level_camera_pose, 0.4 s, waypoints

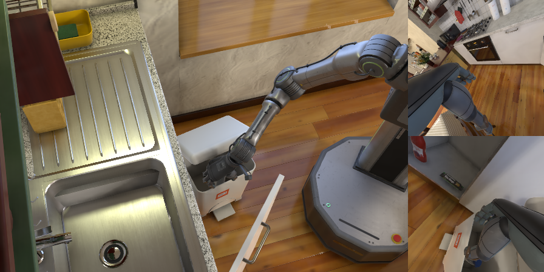R 144 1809 842, 19 97 11, -95 21 -24, 72, tips 18 11 148, 25 101 149, 5 100 149, -15 101 145, -33 104 130. L 1001 1047 311, 0 100 0, 48 0 88, 114, tips 18 13 147, 25 -124 148, 5 -124 149, -15 -125 145, -33 -123 122. Camera 2241, 3 86 51, 100 -4 0
R536952461519597511405521476072t500500500i500500500m500500500r500500500l500500500 L750762328500600500548500588114t500500500i500500500m500500500r500500500l500500500

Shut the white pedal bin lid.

R540951442523596513409526468072i500500499l500499500
